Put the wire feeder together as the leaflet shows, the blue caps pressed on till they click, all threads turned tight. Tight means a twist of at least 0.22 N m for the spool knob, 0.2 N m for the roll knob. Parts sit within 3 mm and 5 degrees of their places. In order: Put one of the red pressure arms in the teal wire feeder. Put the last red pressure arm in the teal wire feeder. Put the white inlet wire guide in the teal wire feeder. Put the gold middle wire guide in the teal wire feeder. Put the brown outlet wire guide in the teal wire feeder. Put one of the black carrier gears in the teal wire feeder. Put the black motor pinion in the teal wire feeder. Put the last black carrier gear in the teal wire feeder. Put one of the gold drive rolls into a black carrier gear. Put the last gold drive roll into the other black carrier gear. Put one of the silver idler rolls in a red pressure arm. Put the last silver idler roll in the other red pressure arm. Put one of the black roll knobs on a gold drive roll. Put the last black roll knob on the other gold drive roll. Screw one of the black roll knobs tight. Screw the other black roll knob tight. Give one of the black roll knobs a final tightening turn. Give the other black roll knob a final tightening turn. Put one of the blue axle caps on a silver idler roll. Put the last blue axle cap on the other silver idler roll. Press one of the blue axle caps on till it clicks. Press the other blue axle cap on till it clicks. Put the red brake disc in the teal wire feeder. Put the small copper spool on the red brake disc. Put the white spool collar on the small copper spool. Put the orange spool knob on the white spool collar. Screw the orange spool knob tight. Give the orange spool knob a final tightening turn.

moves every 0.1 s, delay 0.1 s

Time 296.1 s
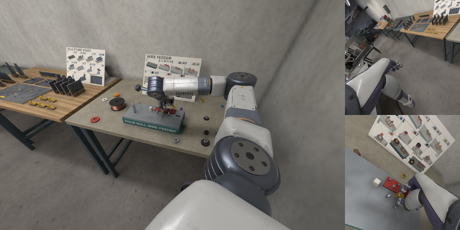C540 R484610394501600499532500595001t516535624i516556625m506545563r490543556l478542551e558556357 L347485224500600500581500441096t515512623i521394624m504394625r487393622l472396602e402496166 E445540

Rt501510497i502490496
Rt500503499i500497499
Rt500499500i500501500
R500500500t500497500i499503500
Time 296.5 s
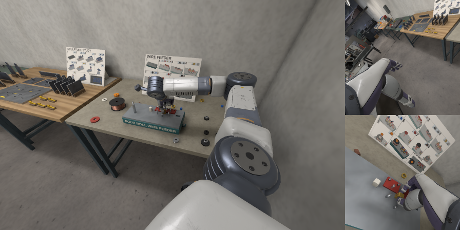C540 R484610394501600499532500595002t516534624i516557625m506545563r490543556l478542551e558556357 L347485224500600500581500441096t515512623i521394624m504394625r487393622l472396602e402496166 E445540

Rt500497500i500503500
hold
Rt500499500i500503500m500500502r500499502l500499501
Ri499503500m500498504r500498504l500498504
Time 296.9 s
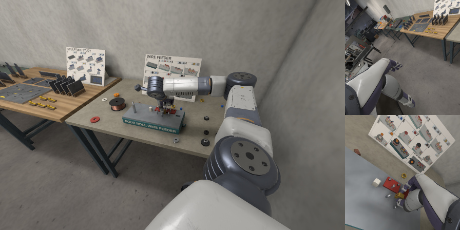C540 R484610394501600499532500595007t515531624i516560626m506545563r490543556l478542551e558556357 L347485224500600500581500441096t515512623i521394624m504394625r487393622l472396602e402496166 E445540

R500499500500499500500m500498507r500497505l501497504
R499490501500497500500m500500505r500499506l501499505
R495480504500494500500m500501504
R483477513500485500500m500501503r500500504l501500503
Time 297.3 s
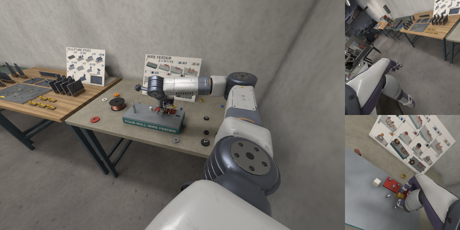C540 R484608394501600499530500595008t515531624i515563626m507544570r490540562l478539556e558556356 L347485224500600500581500441096t515512623i521394624m504394625r487393622l472396602e402496166 E445540

R469480522500474500500r500500502l501499502
R460487529500465500500m500500502r500500502l500500502
R458493532500460501500e487495504
R457499533500457501500m500500501l500500501
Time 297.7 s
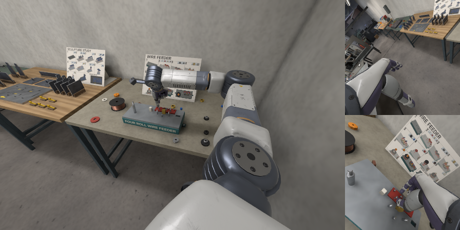C540 R472601403501600499494501600008t515531624i515563626m507544573r490541565l479539559e554554358 L347485224500600500581500441096t515512623i521394624m504394625r487393622l472396602e402496166 E445540

R459502532501457501500m500499501
R457506532501456501500
R457509532501457502500
R458511531500462502500
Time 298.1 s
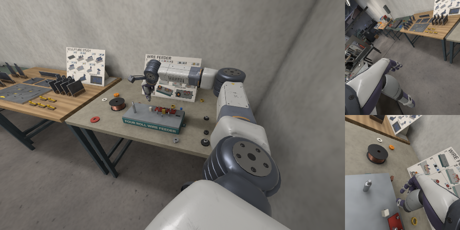C540 R458602414502600499446502584008t515531624i515563626m507544574r490541566l478539560e547554361 L347485224500600500581500441096t515512623i521394624m504394625r487393622l472396602e402496167 E445540

R464513528500470502500
R473514521501480501500
R482514513501489501500
R490511507
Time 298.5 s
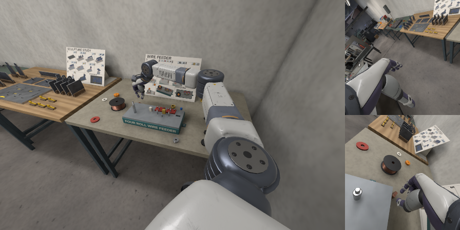C540 R443607425500600500415501553008t515531624i515563626m507543574r490541566l478539560e528557363 L347485224500600500581500441096t515512623i521394624m504394625r487393622l472396602e403496166 E445540

R496508504e493500501
R499505501
hold
R500501500500499500500
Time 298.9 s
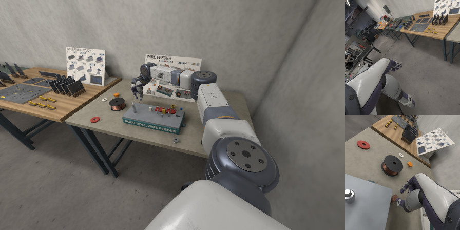C540 R441610427500600500414500551008t515531624i515563626m507543574r490541566l478539560e526557364 L347485224500600500581500441096t515512623i521394624m504394625r487393622l472396602e402496166 E445540

hold
hold
hold
R500505499t500494501i500506500
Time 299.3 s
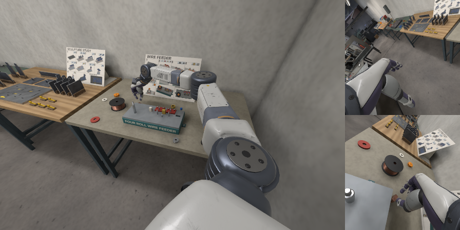C540 R441610427500600500414500551008t515531624i515563626m507543574r490541566l478539560e525557364 L347485224500600500581500441096t515512623i521394624m504394625r487393622l472396602e402496166 E445540

R500511499t500490501i500510500
R501514499
R501514500
R501515500
